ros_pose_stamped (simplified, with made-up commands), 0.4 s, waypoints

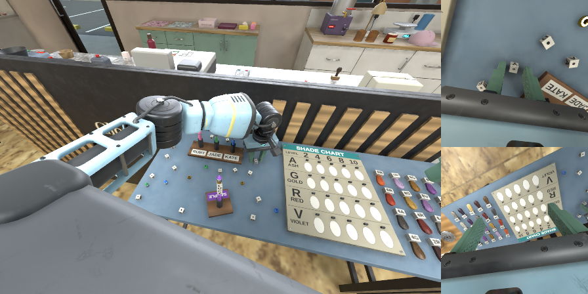R 399 -280 1180, 0 0 -100, 0 100 0, 110. L 579 55 873, 0 0 -100, -52 86 0, 31. Base. Head 22 47. Camera 146 30 1386, 63 26 -73, 38 -92 0
right_pose: {position: {x: 0.3991, y: -0.2800, z: 1.1796}, orientation: {x: 0.001, y: 1.000, z: -0.002, w: 0.002}}
right_gripper: {position: 0.1100}
left_pose: {position: {x: 0.5792, y: 0.0549, z: 0.8726}, orientation: {x: 0.267, y: -0.964, z: 0.000, w: 0.002}}
left_gripper: {position: 0.0308}
base: {forward: 0.0000, left: 0.0000, turn_left: 0.000}
head: {pan: 0.392, tilt: 0.825}

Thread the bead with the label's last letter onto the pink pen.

right_pose: {position: {x: 0.3992, y: -0.2802, z: 1.1799}, orientation: {x: 0.001, y: 1.000, z: -0.002, w: 0.002}}
left_pose: {position: {x: 0.5792, y: 0.0551, z: 0.8652}, orientation: {x: 0.270, y: -0.963, z: -0.001, w: 0.000}}
left_gripper: {position: 0.0098}
